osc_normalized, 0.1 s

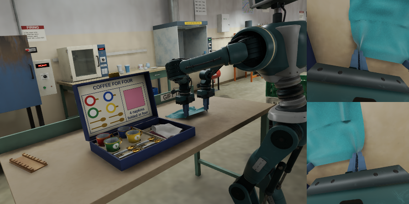R 440 -13 39, 1 2 -100, -18 -98 -2, 4. L 466 154 38, 0 -2 -100, -15 -99 2, 2. Base. Camera -374 1139 449, 73 -64 -24, -67 -73 -10

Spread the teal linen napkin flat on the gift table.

[0.025, 0.007, 0.075, 0.000, -0.001, 0.015, 0.89, 0.019, -0.011, 0.075, -0.003, -0.001, 0.012, 1.00, 0.000, 0.000, 0.000]
